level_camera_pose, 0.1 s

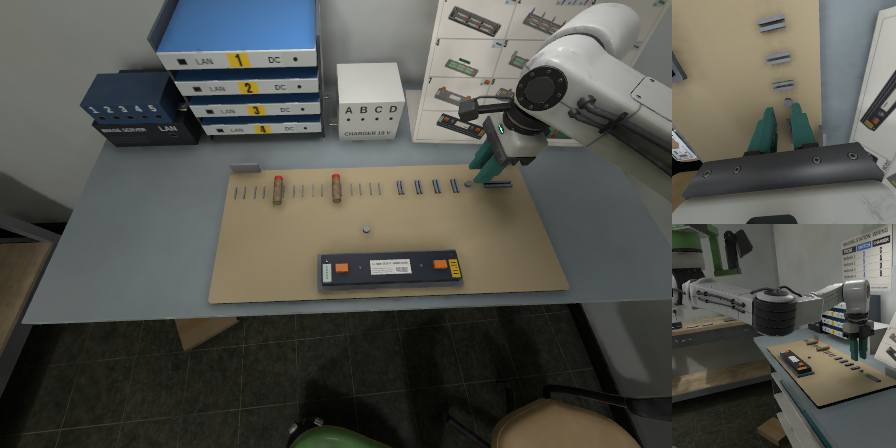R 288 402 304, 0 100 -1, -4 1 100, 24. Base. Head 18 65. Camera 472, 0 91 42, 100 0 0
R572601326500600499496501600024 B500500500 E500500

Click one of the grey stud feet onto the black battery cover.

R573603328500600500496500600023
